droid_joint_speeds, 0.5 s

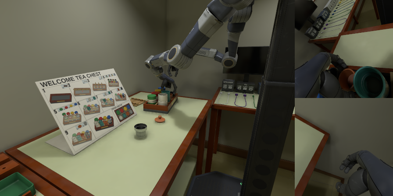R joints 72 29 -71 94 19 -67 16, 512 -331 155, 0 0 -100, 98 -20 0, 30, tips 15 24 124, 24 70 125, 6 70 125, -10 40 66, -22 39 60. L joints -10 46 -39 39 63 -88 -105, 439 -57 78, 0 1 -100, 70 71 1, 62, tips 15 -8 125, 24 -85 126, 6 -85 125, -10 -41 60, -22 -40 55. Torso joints 745. Base. Camera 48 896 368, 48 -82 -30, -87 -50 -3

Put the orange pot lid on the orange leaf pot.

[0.02, -0.07, -0.07, 0.09, -0.02, -0.02, -0.08, 0.68, 0.000, 0.000, 0.000, 0.000, 0.000, 0.000, 0.000, 0.000, 0.000, 0.000, 0.000, 0.000, 0.000, 0.000, 0.000, 0.38, -0.18, 0.02, 0.72, -0.08, -0.30, 0.43, 0.27, 0.000, 0.008, 0.000, 0.000, -0.009, 0.000, 0.000, -0.006, 0.000, 0.000, -0.001, 0.002, -0.002, -0.002, 0.002, -0.002, 0.000, 0.000, 0.000]
